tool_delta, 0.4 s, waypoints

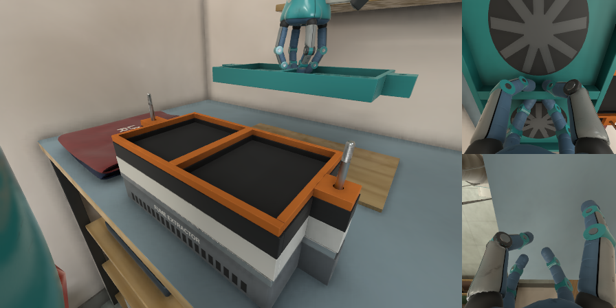R 313 20 43, 0 100 0, 100 0 10, 20, tips 0 -20 123, 75 0 122, 0 14 124, -32 0 123. L 131 42 449, -1 100 -1, 8 0 -100, 17, tips 0 16 123, 16 0 122, 0 -15 123, -15 0 122. Base. Head 47 27. Camera 248, 0 45 89, 100 0 0

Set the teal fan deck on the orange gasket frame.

R500500500500500500501t500500500i500500500m500500500r500500500 L383606486499500499485t500482489i476500485m500525485r524500484 B500500500 E499500
